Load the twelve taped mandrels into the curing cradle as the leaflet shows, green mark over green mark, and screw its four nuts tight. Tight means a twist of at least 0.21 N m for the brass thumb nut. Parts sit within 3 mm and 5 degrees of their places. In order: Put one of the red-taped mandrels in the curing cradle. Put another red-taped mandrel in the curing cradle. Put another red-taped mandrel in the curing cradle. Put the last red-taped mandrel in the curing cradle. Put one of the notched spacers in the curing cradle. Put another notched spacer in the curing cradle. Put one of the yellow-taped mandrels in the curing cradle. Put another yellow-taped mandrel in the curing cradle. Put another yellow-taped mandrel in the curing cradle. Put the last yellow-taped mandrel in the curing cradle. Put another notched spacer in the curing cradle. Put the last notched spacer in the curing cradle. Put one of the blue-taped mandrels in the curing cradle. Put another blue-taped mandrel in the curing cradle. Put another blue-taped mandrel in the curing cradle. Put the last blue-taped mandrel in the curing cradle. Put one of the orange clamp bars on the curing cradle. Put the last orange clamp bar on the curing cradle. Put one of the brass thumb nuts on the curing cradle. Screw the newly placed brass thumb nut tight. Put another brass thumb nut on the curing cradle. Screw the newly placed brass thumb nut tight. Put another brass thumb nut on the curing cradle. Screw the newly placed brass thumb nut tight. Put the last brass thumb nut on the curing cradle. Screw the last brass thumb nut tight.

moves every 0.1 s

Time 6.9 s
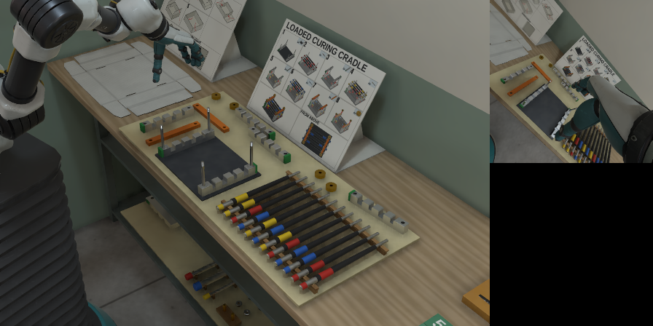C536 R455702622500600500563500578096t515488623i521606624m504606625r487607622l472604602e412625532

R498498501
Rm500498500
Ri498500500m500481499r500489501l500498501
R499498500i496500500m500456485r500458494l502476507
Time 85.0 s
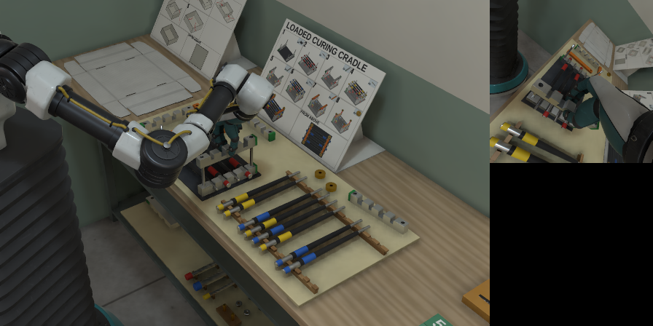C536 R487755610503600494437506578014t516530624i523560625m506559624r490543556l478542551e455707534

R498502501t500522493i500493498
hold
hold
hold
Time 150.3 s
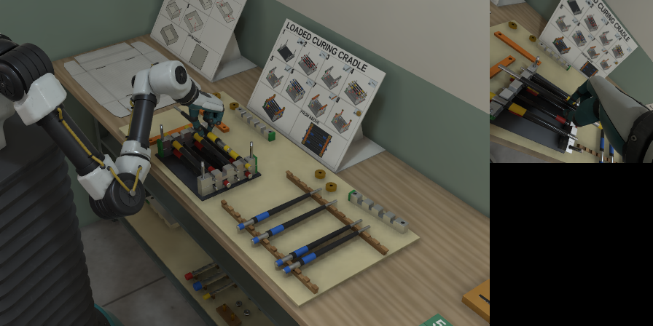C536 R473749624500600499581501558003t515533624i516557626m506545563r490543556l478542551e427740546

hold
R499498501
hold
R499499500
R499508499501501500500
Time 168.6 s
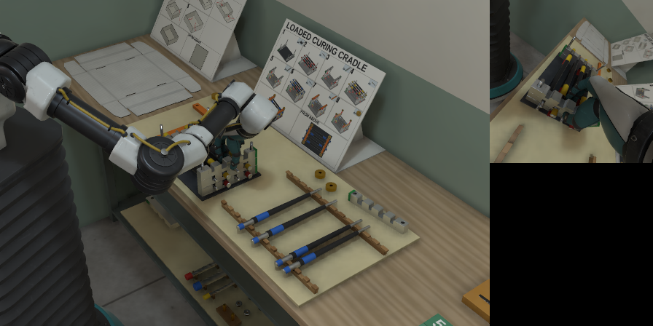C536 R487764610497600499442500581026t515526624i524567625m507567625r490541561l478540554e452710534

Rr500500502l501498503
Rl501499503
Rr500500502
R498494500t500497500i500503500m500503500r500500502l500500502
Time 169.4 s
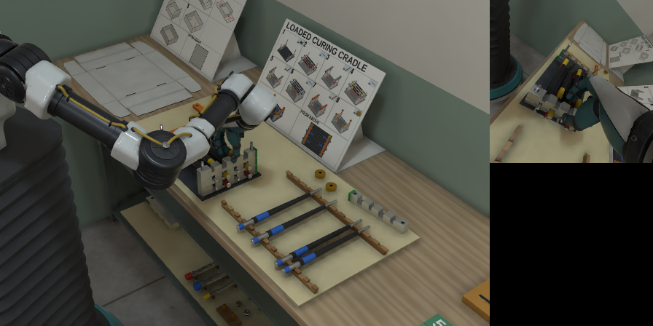C536 R488756610498600499442500581032t515523624i524570625m507570625r490541565l479539559e455704531

R498466500501500498500
R498476500
R498487500
hold
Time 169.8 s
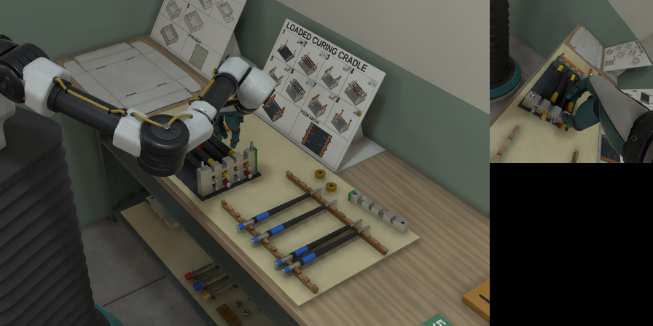C536 R487747610500600500442500581032t515523624i524570625m507571625r490541565l479539559e458693528

hold
hold
hold
hold
B499496500
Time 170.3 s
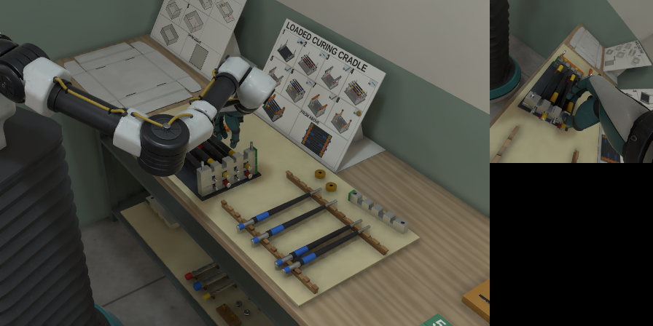C536 R487747610500600500442500581032t515523624i524570625m507571625r490541565l479539559e458693528

B498489500
B498481500
B497473500
B495466499
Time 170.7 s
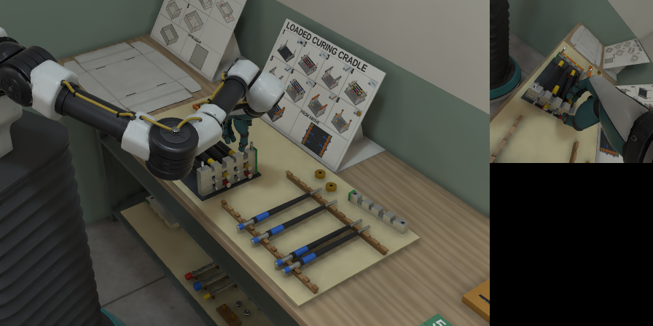C536 R494747605500600500442500582032t515523624i524570625m507571625r490541565l479539559e463694524

B494462499
B494458499
B494457500
B494456500
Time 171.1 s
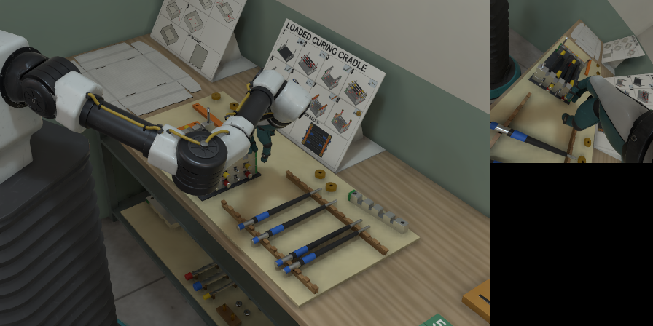C536 R508747594499600500442500582032t515523624i524570625m507571625r490541565l479539559e477693513

B495458499
B495460499
B495465499
B496471500
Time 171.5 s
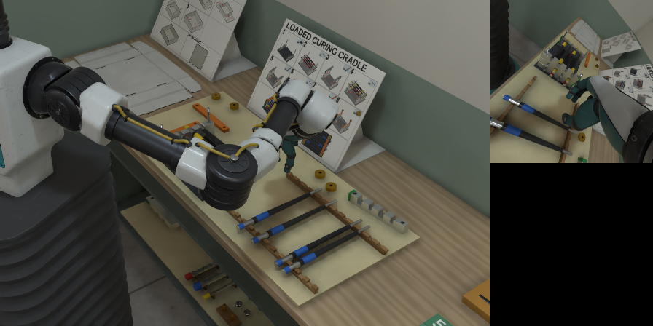C536 R521747583499600500442500582032t515523624i524570625m507571625r490541565l479539559e490693503

B497477500
B498485500
B499493500
hold
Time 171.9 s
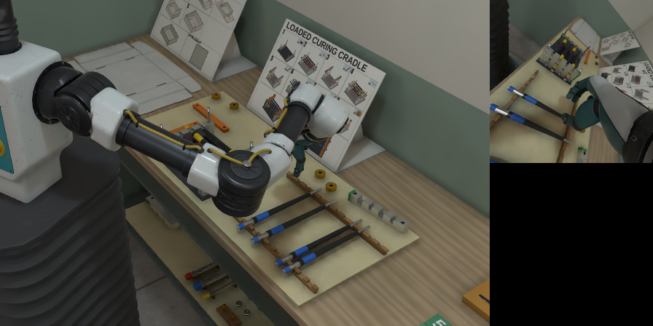C536 R525747580499600500442500582032t515523624i524570625m507571625r490541565l479539559e495693498

hold
hold
hold
hold
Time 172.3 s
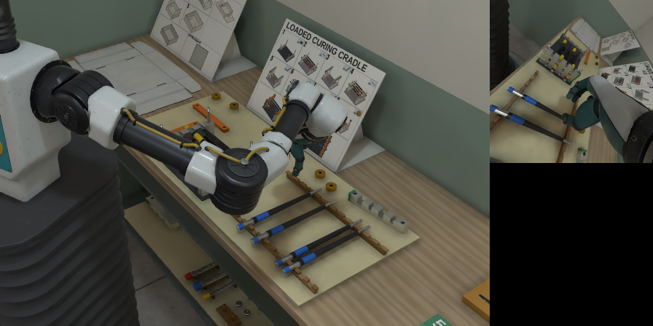C536 R525747581500600500442500582032t515523624i524570625m507571625r490541565l479539559e495693499

hold
hold
hold
R508498500500504500500
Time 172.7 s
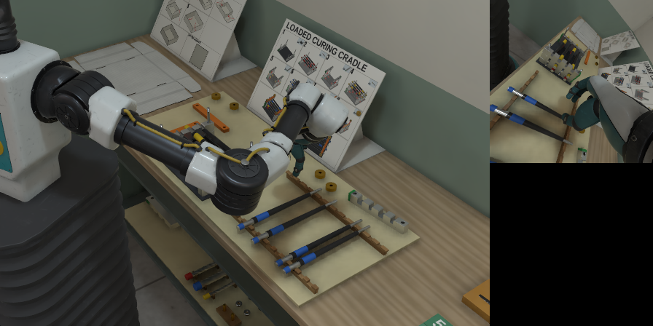C536 R525747581500600500443500582032t515523624i524570625m507571625r490541565l479539559e495693499

R518499499500508500500
R527499499500512500500
R530499499500515500500
R531498500500518499500
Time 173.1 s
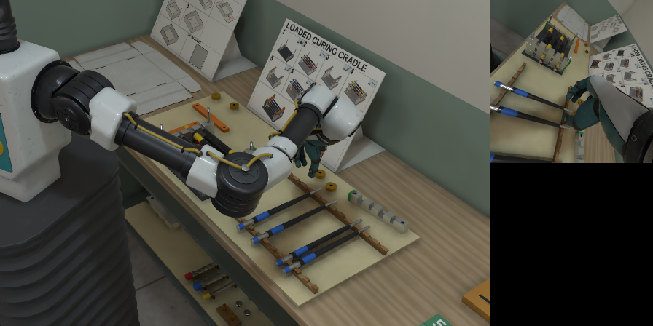C536 R537747580499600500459499591032t515523624i524570625m507571625r490541565l479539559e495697502

R531498499500519499500
R529498499500519499500
R528498499500519499500
R527498500500520499500
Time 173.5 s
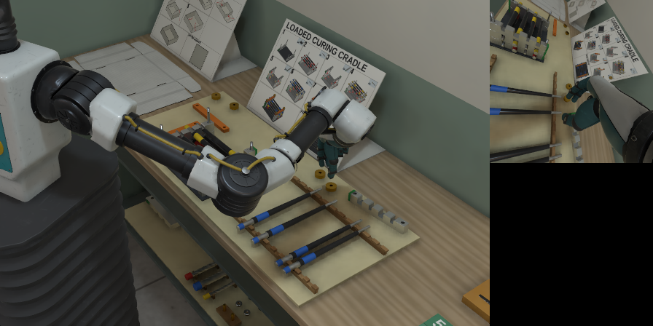C536 R550747580499600500485500599032t515523624i524570625m507571625r490541565l479539559e495700505

R526499500500520500500
R526500499500519500500
R526501499500519499500
R525502500499519499500
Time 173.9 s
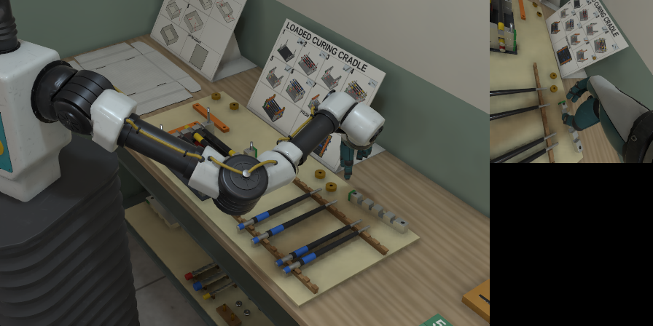C536 R561748580499600500513500599032t515523624i524570625m507571625r490541565l479539559e495704509

R525504500499520499500
R524506500500519499500
R524509499500519499500
R523512499500519499500
